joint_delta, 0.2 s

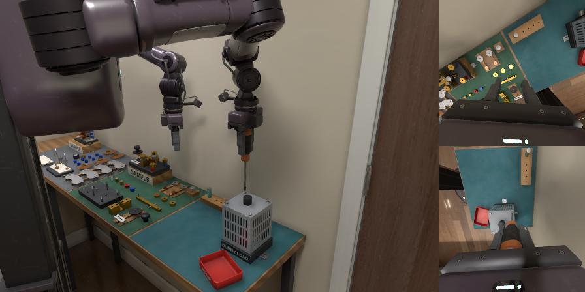R joints 97 -6 -111 73 -71 12 49, 472 85 302, 0 0 -100, 85 52 0, 29. L joints 96 85 -122 126 -68 -14 -57, 314 341 248, 0 0 -100, -9 -100 0, 44. Torso joints 942. Base. Camera 116 -721 647, 30 88 -36, 94 -33 -1

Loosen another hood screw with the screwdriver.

R500498500497498502764471 B500500500
